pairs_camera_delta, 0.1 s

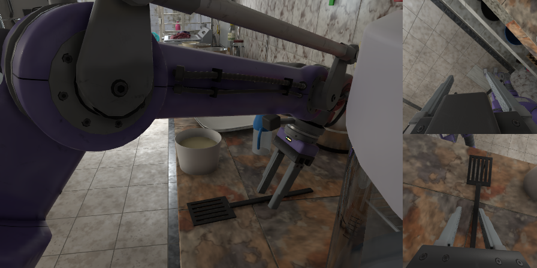R 139 127 553, -35 88 31, -27 -41 87, 40. L -359 -177 784, 2 90 43, 78 26 -57, 80. Camera 383, -2 -90 -43

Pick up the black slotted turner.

R: position x=+8 y=-4 z=+4 rotation rx=+0.0 ry=+0.5 rz=+0.2 | L: position x=+0 y=+0 z=+0
